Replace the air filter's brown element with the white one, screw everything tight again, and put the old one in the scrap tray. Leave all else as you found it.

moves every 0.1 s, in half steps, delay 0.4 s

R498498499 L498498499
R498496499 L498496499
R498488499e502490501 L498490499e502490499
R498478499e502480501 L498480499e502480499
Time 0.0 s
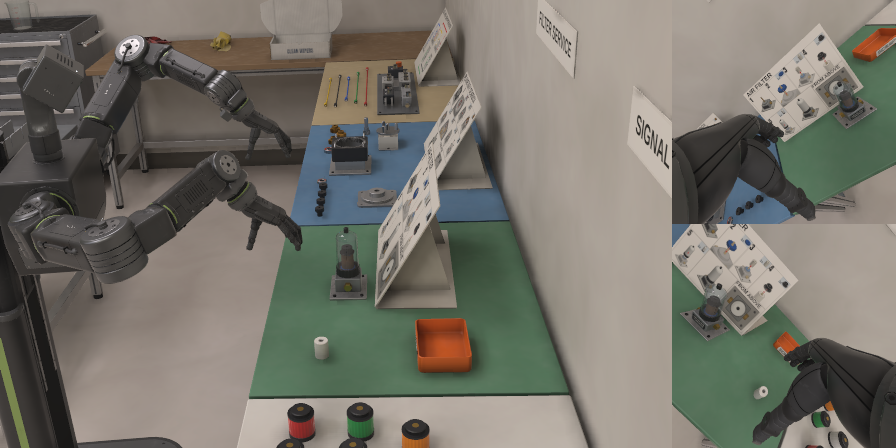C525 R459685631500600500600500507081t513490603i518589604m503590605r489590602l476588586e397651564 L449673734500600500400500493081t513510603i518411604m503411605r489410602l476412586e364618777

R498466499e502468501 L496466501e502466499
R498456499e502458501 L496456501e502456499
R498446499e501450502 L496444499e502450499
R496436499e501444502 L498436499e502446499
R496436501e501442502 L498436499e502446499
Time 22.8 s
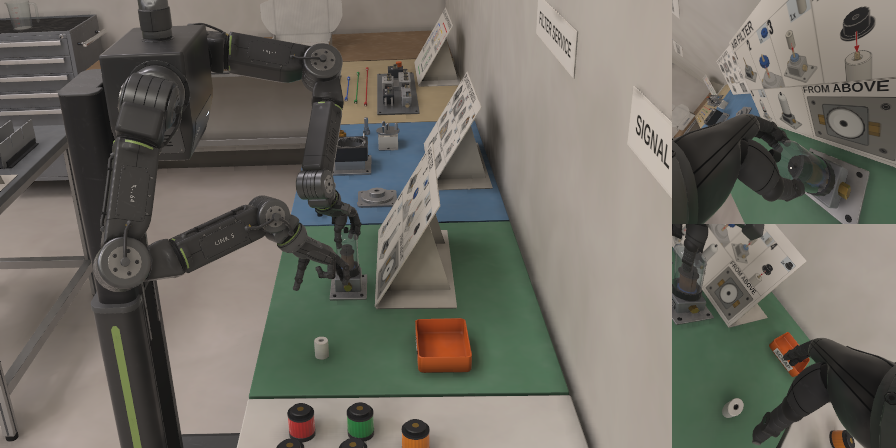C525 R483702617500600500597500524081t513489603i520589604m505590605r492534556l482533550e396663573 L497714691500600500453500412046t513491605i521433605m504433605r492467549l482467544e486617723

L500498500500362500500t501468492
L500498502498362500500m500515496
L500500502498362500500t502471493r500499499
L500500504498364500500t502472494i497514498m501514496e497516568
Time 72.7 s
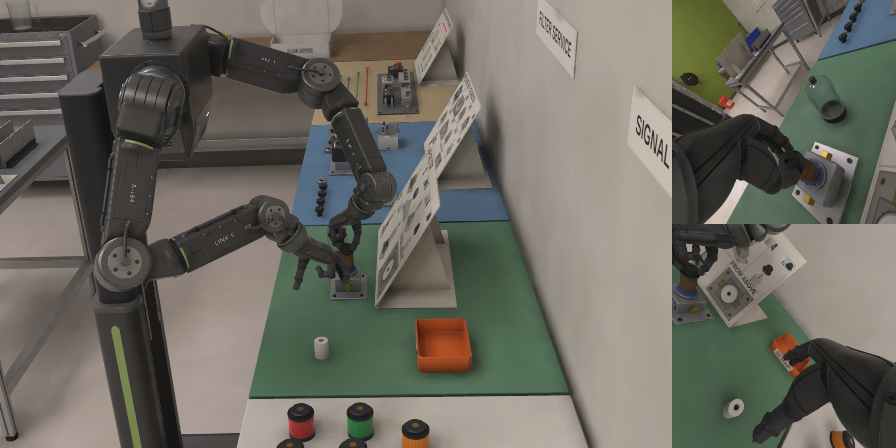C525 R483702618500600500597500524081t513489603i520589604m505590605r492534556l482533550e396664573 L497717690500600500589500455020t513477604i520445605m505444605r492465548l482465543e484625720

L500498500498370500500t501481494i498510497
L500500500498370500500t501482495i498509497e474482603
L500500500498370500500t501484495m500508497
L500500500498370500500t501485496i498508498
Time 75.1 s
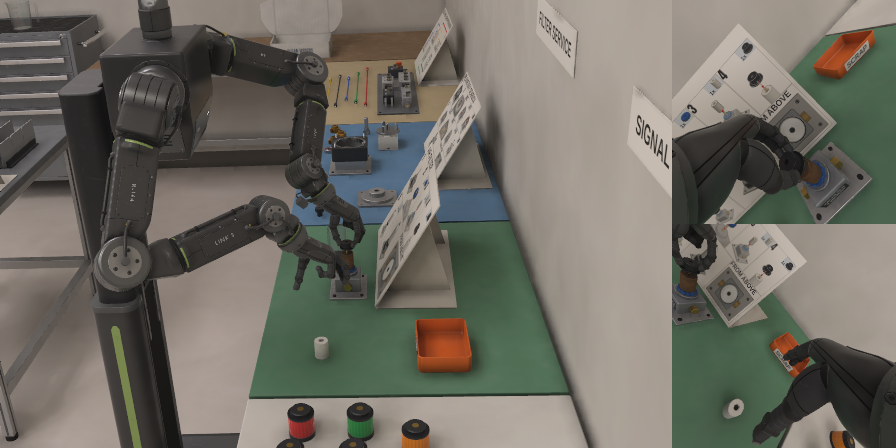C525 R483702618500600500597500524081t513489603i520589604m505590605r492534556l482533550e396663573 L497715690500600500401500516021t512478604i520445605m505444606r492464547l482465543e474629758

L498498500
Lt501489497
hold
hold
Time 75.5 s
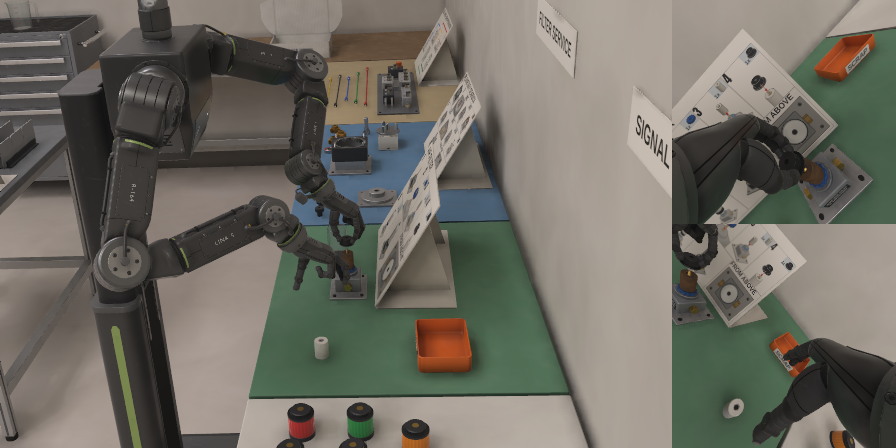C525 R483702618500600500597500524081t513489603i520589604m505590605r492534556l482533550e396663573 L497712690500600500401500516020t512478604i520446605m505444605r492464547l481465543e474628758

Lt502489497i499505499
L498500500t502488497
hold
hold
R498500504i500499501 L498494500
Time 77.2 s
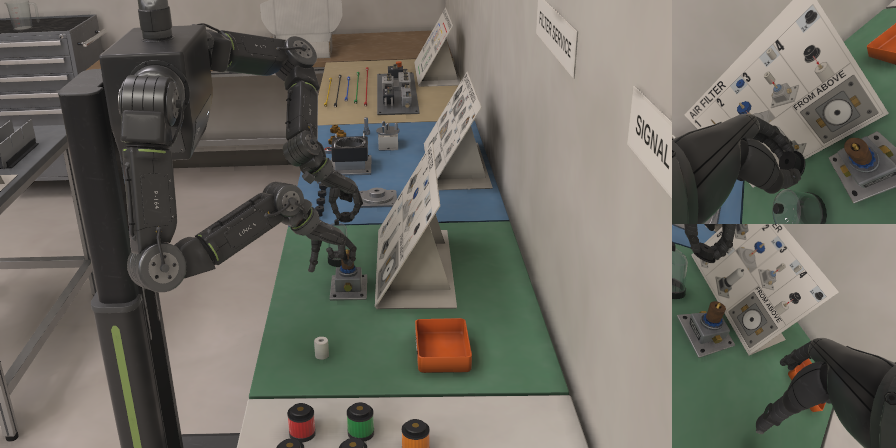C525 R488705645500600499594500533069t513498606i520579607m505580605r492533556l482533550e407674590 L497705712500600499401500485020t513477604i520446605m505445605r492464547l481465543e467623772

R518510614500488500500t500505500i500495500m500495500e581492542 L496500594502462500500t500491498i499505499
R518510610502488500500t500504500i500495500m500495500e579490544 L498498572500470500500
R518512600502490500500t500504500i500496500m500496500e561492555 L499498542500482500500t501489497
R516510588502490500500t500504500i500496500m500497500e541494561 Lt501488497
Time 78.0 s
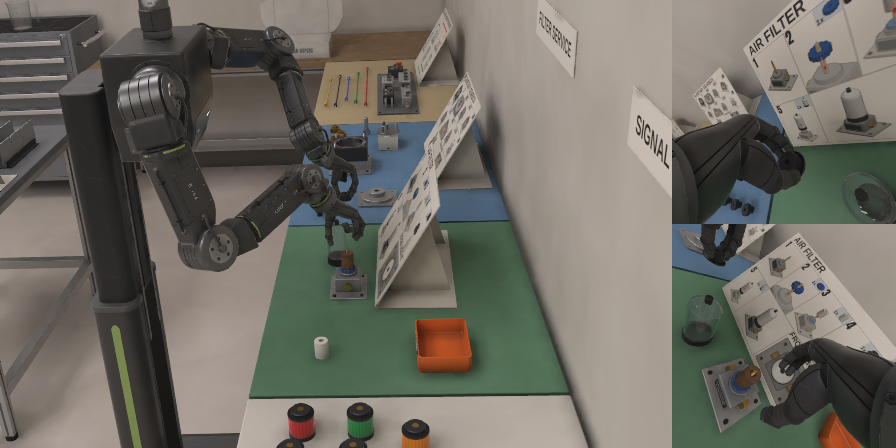C525 R495709684500600499589500546050t513507605i520571605m505569605r492534556l482533550e427677613 L496706743500600499417499445020t513478604i520446605m505445605r492464547l481465543e452618787

Rm500502500r500500501
R498508498r500500501l500500501
hold
Ri500501500
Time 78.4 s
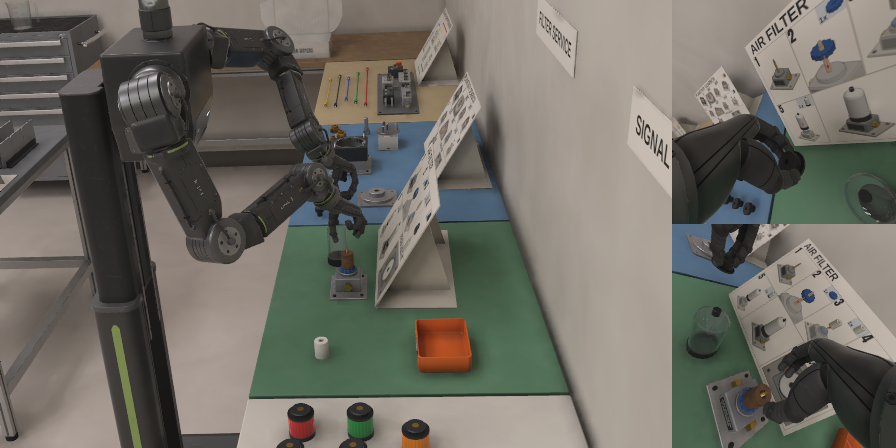C525 R497711691500600500588500548038t513515604i520566605m505564605r492534555l482533549e431676620 L496706743500600500417500445020t513478604i520446605m505444605r492464547l481465543e451618787

R498498498
hold
hold
Li498506498
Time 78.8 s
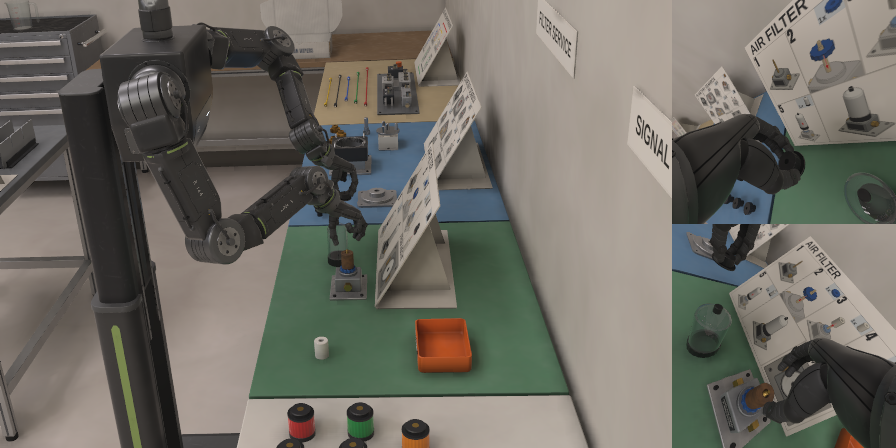C525 R497713691500600500588500548043t513512605i520567605m505568605r492534556l482533550e430676620 L496706743500600500417500445020t513478604i520446605m505444605r492464547l481465543e452618787

R498498496 L500498496
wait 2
Lt502487497m500506498
hold
Li499507498
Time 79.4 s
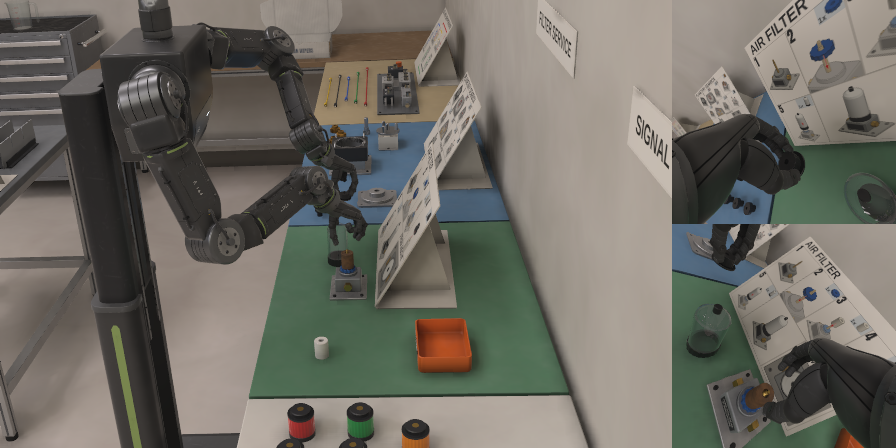C525 R497713691500600500588500548044t513512605i520568605m505568605r492534556l482533550e430676620 L496706743500600500417500445020t513478604i519446605m505444605r492464547l481465543e452618787

Lt501487497
R498506498
R500522498
R498536496
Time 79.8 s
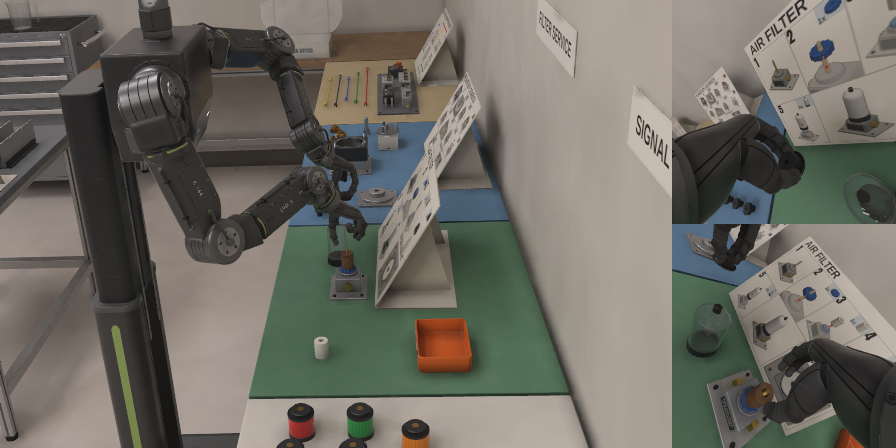C525 R497713690500600500588500548044t513512605i520568605m505568605r492534556l482533550e430676619 L497706743500600500417500445020t513478604i519445605m505444605r492464547l481465543e452618787

R498544496
R498544496t500506500i500494500m500495500
R498542498t500511500i500489500m500489500
R498532498t500503500i500496500m500496500
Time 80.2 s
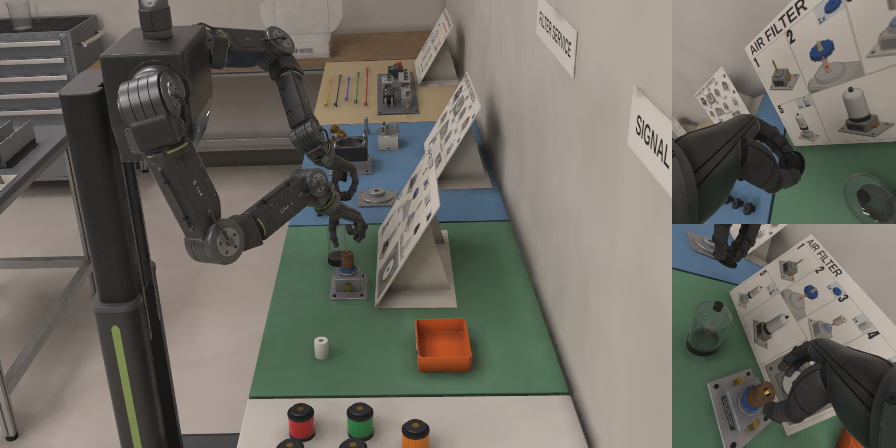C525 R497715690500600500588500548044t513512605i520568605m505568605r492534556l482533550e430676619 L496706743500600500417500445020t513478604i519445605m505444605r492464547l481465543e452618787

Rt500507498i500497499m500497499r500500499l501500499
R498506498t501514496i499494498m500494498r500500497l501500498
Rt502522494i499489498m500490497
Rl500500498
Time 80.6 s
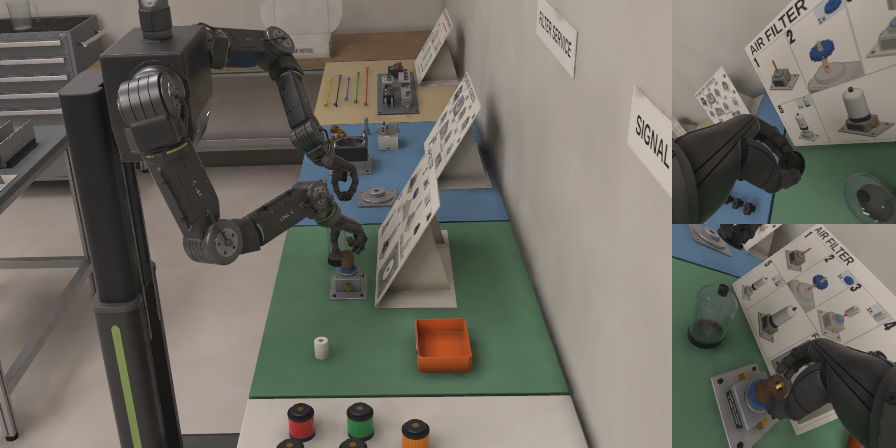C525 R497722690500600500588500548030t513518605i520560606m505561605r492534556l482533550e429677620 L496706743500600500417500445020t513478604i519445605m505444605r492464547l481465543e452618787

Ri499491498r500500498l500500498
R498496500m500493498r500500498 Lt500487496m500507498
R498478500t501519494r500500498l501501498 Lt500486496
R498456500r500500498
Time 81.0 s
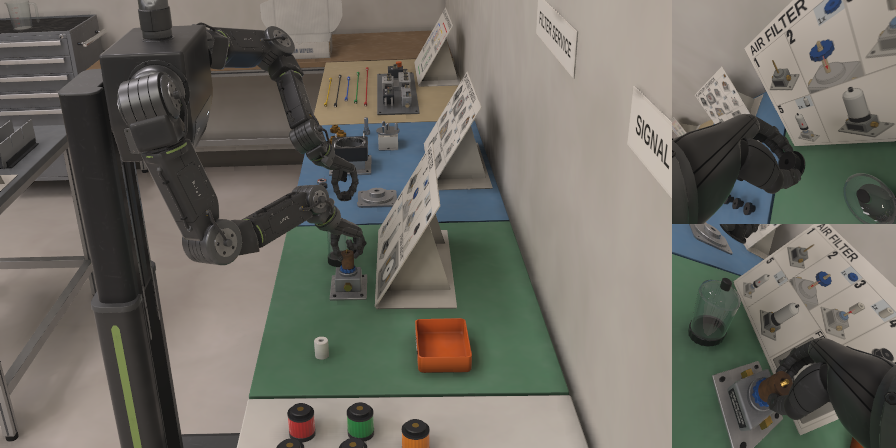C525 R497724690500600500588500548023t513522604i520558605m505558604r492534553l482533548e429677620 L496705743500600500417500445020t513478604i519445605m505444605r492464547l481465543e452618787

R500434498
R500420496t502519494r500500498l500500498
R504422480
R509432460e529490457
R518462426r500501499l500501499e540480417
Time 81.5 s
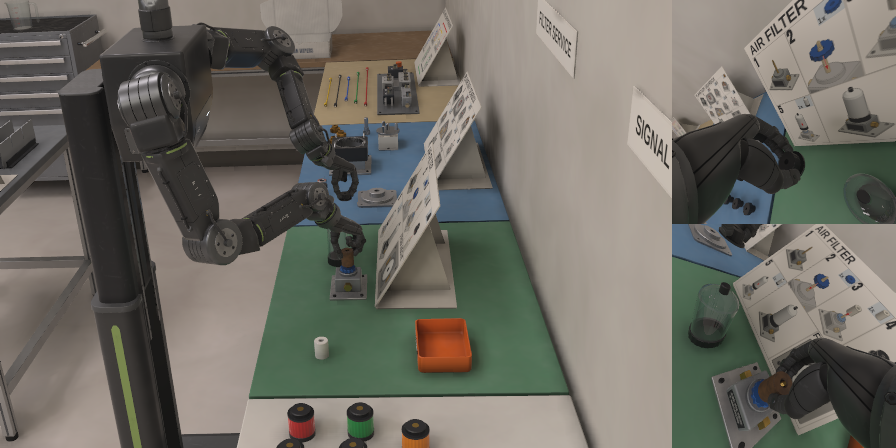C525 R496721690500600500588500548023t512522604i520558605m505557604r492534551l483534546e429677620 L497706743500600500417500445020t513477604i519446605m505444606r492464547l481465543e452618787

R528488395e534476395 Lt501487497
R533508375e516476392
R535514369t503518494r499501499
R537516369
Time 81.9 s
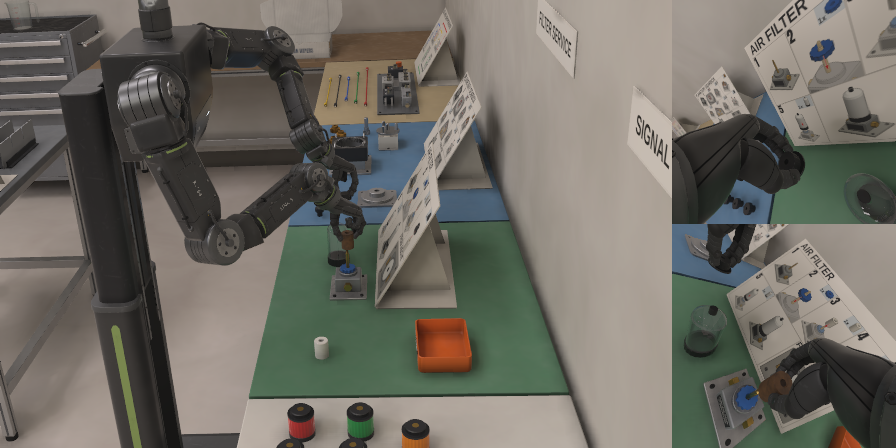C525 R497709688500600500588500548023t512522604i520558605m505558604r492533549l482534544e431676617 L496706743500600500417500445020t512477604i519446605m505444606r492464547l481465543e452618787

R537516371 Lt501488497i500506499m500506498
R543518373500504500500
R547520375500506500500 Lt501489497
R557522379500510500500 Lt501491497i499504498m500505498
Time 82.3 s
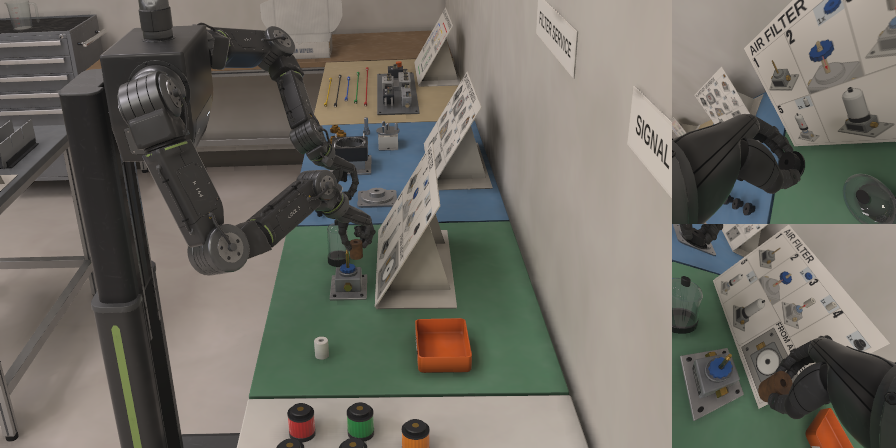C525 R503708669500600500588500548023t513523604i520558605m505558604r492535548l482535543e434672600 L497706743500600500417500445020t512478605i519446605m505444606r492464547l481465543e452618787

R566522385498514498500 Lt501494499i499503499m500503499r500500501l501500501
R576524394498520498500
R588526406498524498500 Lt501491498i499504499m500504499
R598528420500530500500 Lt501489497i499505498m500505498
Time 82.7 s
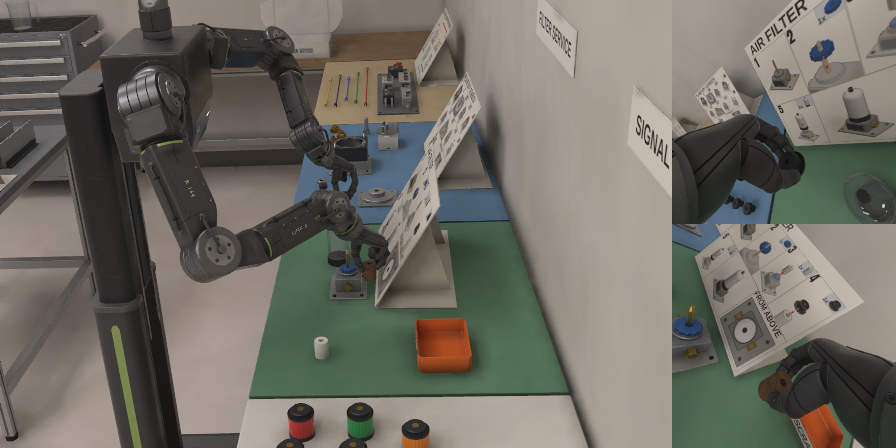C525 R510712648500600500588500547023t514523604i520559605m505558604r491535548l482535543e434667586 L496705743500600500417500445020t512478605i520446606m505444606r492464547l481465543e452618787

R605528434500534500500 Lt501490497
R597526448500534500500 Lt501491498
R579522460498528498500 Lt501489497i499505499r499499499
R551520475498518498500 Lt501486497i499506499m500506498l500500499
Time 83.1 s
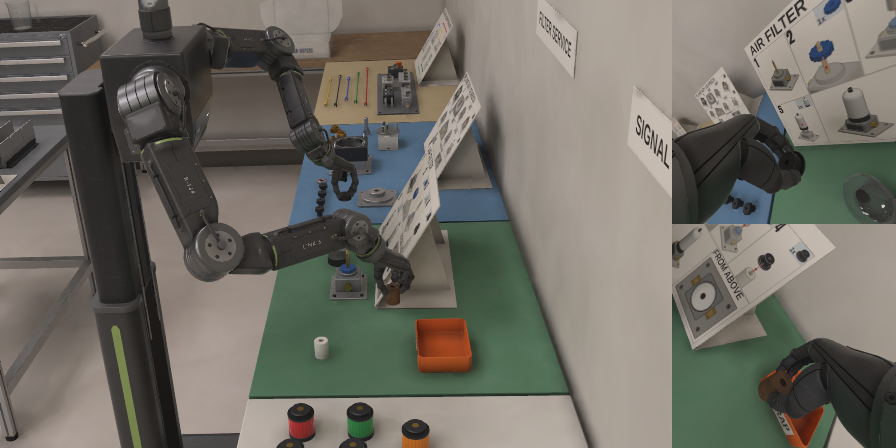C525 R523716629500600500593500538023t514523604i520559605m505558604r491535548l482535543e437664582 L496705743500600500417500445021t513478605i520446605m505444606r492464548l482465543e452618787

R528518485498510498500t500518495i499490498r500501499 Lt501486496
R510518494 Li499507498m500507498
R502516498 Lt501488497
R498512500500502498500 Lt501489497i499506498m500506498
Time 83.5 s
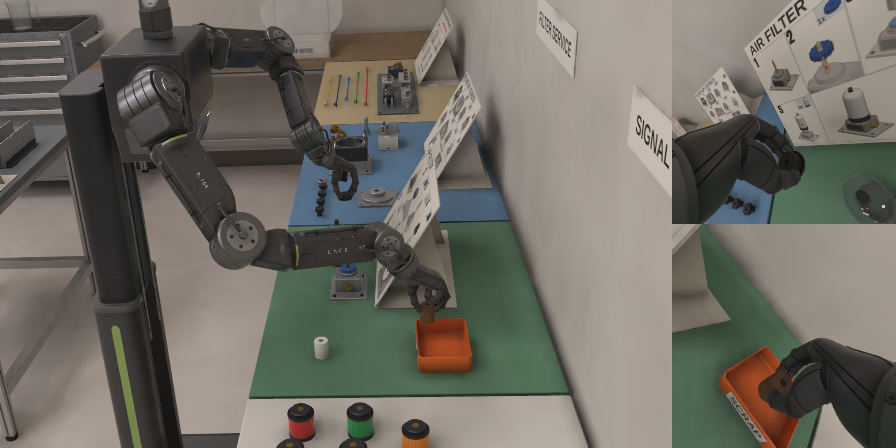C525 R540721619499600500598501520023t514523604i520559605m505558604r491535548l482535543e447662590 L497706743500600500417500445020t513478604i520446605m505444605r492464548l482465543e452618787

Lt501490498
R498502500 Li499505499m500505498
hold
hold
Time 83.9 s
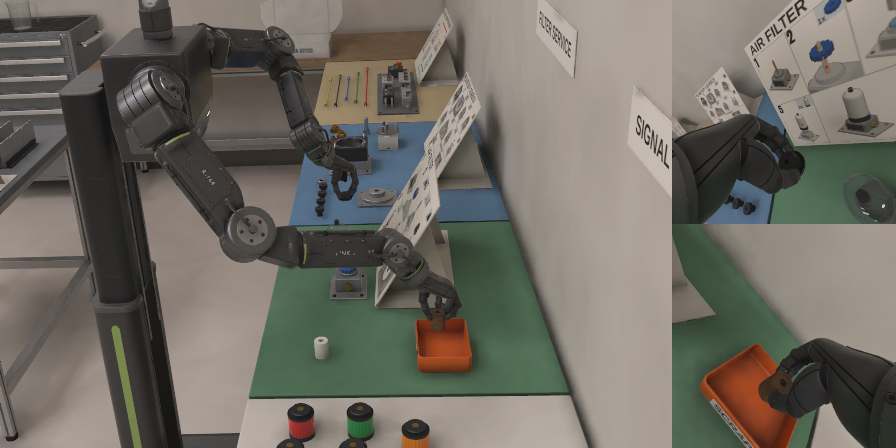C525 R543724617500600500599500516023t513523604i520559605m505558605r491536547l482535543e451661593 L496705743500600500417500445020t513477604i520446605m505444606r491464547l482465543e452618787

Rt502517495 Lt501491498
Li499504499
Lt501492498m500504499
R498498502 Lr500501500l500500501
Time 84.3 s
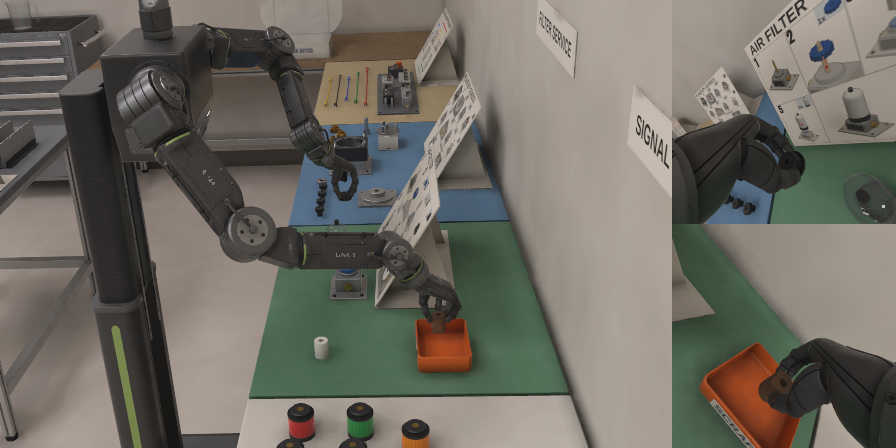C525 R543725617500600500599500515023t513523604i520558605m505558605r491536547l482535543e451661594 L497706743500600500417500445020t513478605i520446605m505444605r491463547l482465543e452618787

Lr500501501
hold
hold
R500510494
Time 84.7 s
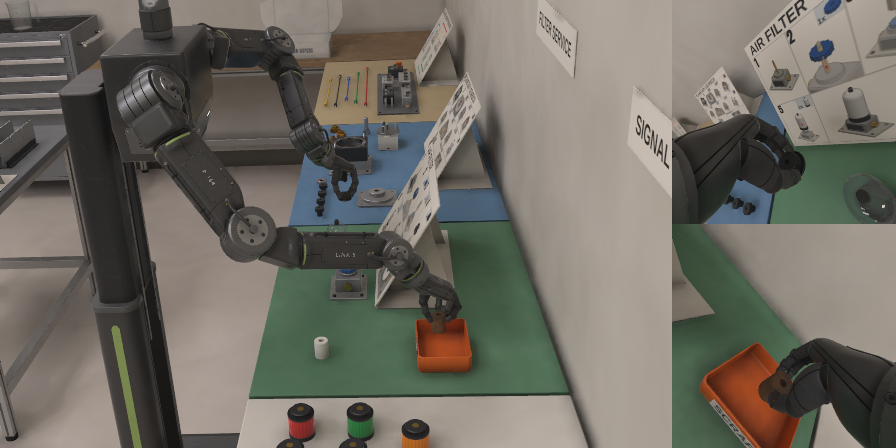C525 R544725617500600500599500515023t513523604i520558605m505558605r491536547l482535543e451661594 L497705743500600500417500445021t513478605i520446605m505444605r491463547l482465543e452618787

R502524490
R502542492
R500552496
R498548498
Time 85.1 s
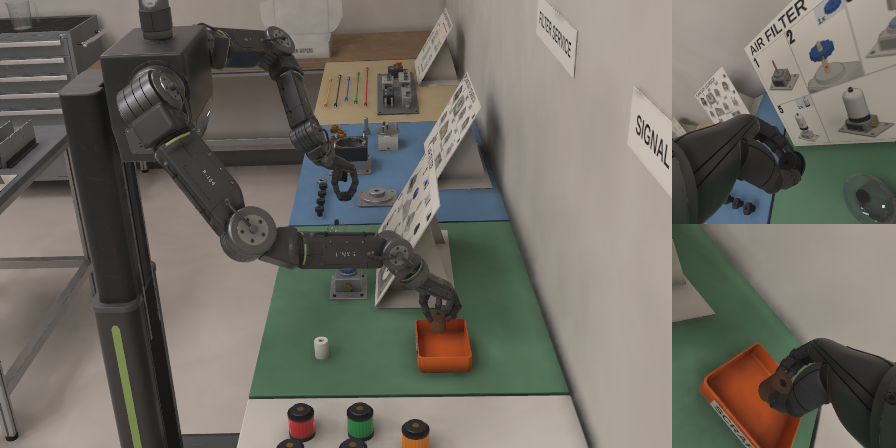C525 R544725617500600500599500515023t513523604i520558605m505558605r491536547l482535543e451661594 L497705743500600500417500445021t513478605i520446605m505444606r491464548l481465543e452618787

R498538500
R496528498
R496520498
hold
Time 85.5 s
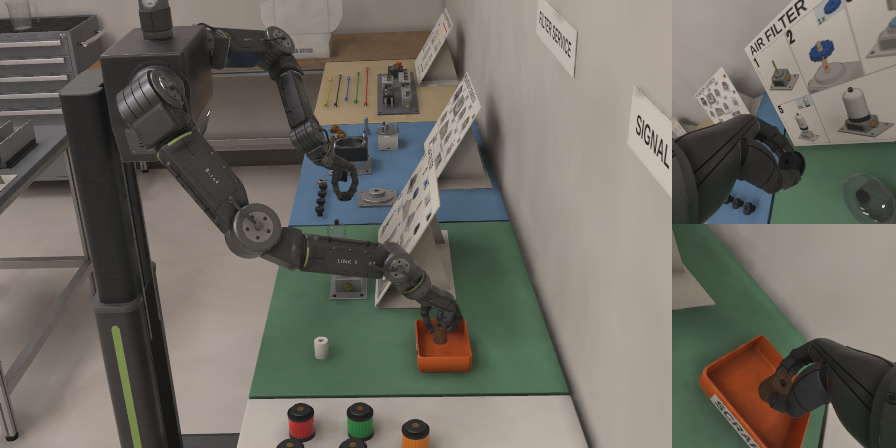C525 R544733616500600500599500515023t513523604i520558605m505558605r491536547l482535543e453661597 L497705743500600500417500445021t513478605i520446605m505444606r491464548l481465543e452618787

R498502500
R498500500
hold
hold
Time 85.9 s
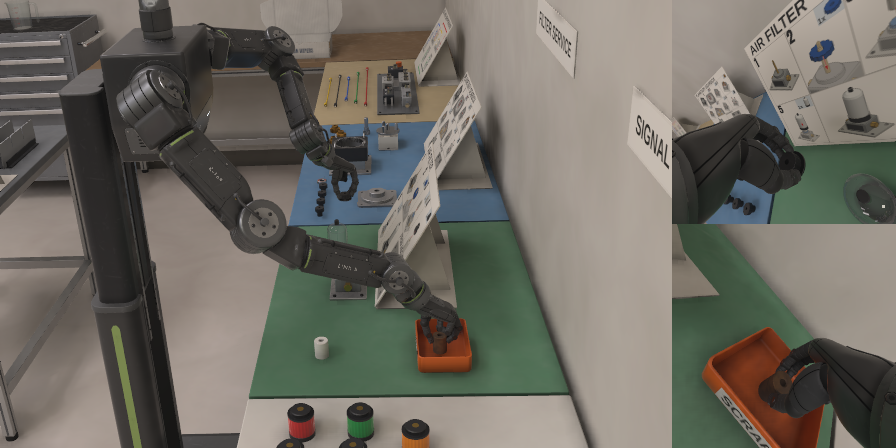C525 R544738616500600500599500515023t513523604i520558605m505558605r491536547l482535543e455661601 L497705743500600500417500445021t513478605i520446605m505444606r491464548l481465543e452618787

hold
R498500500500496500500t501509498i500495499m500497499
R498500500500494500500t500500501i500499500m500499500
Rt500499500i500501500m500501500
Rt500499500i500502500m500502500
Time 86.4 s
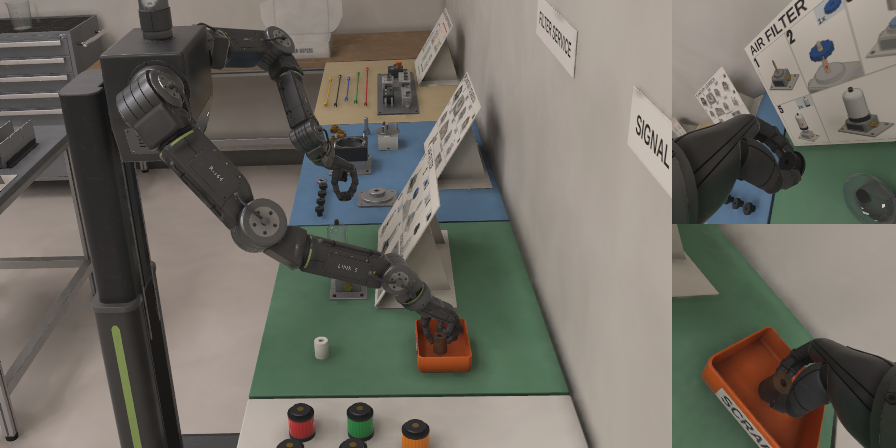C525 R544738616500600500599500515023t513523604i520558605m505558605r491536547l482535543e455661601 L496705743500600500417500445021t513478605i520446605m505444606r491464548l481465543e452618787

Rt500499499i500503500m500503500
Rt500498500i500503500m500503500
Rt500493500i500506500m500506500r500500502l500499501
Ri500504500m500504500r500499503l500498504
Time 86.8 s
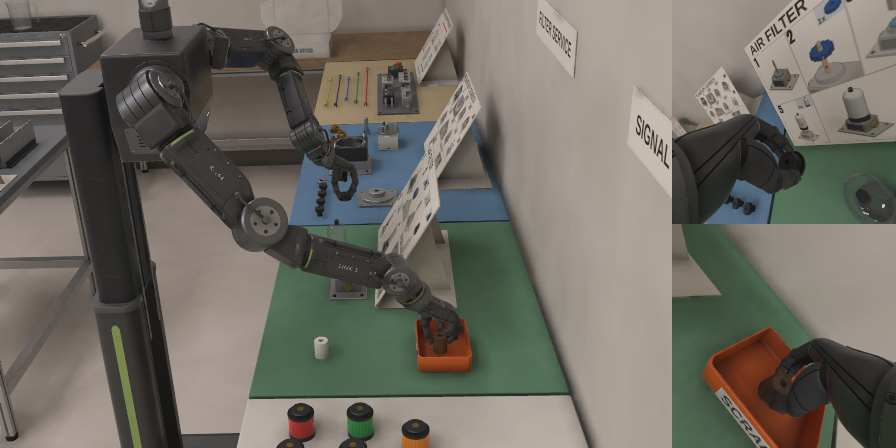C525 R544738616500600500598500517026t513520605i520559605m505558605r491536547l482535543e456660601 L496706743500600500417500445021t513478605i520446605m505444606r491464548l481465543e452618787

Rr500498506
hold
R498486498t500498500i500501500m500501501r500500503
R496468498t500499500r500500502l501500501
